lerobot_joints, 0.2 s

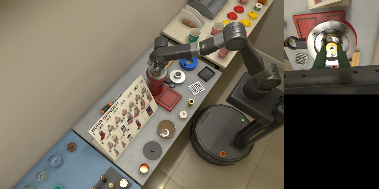R joints -34 53 56 0 71 -56, 624 307 284, 0 -1 -100, 100 0 0, 23. Torso joints 532. Base. Camera 235 1036 1450, 27 -39 -88, -79 -61 3
{"j1.pos": -34.5, "j2.pos": 52.8, "j3.pos": 56.1, "j4.pos": -0.3, "j5.pos": 71.4, "j6.pos": -55.6, "grip.pos": 21, "t1.pos": 531.8, "forward.pos": 0.0, "left.pos": 0.0, "turn_left.pos": 0.0}

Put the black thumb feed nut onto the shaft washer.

{"j1.pos": -34.4, "j2.pos": 52.4, "j3.pos": 55.4, "j4.pos": -0.3, "j5.pos": 72.5, "j6.pos": -55.7, "grip.pos": 21, "t1.pos": 531.8, "forward.pos": 0.0, "left.pos": -0.2, "turn_left.pos": 0.0}
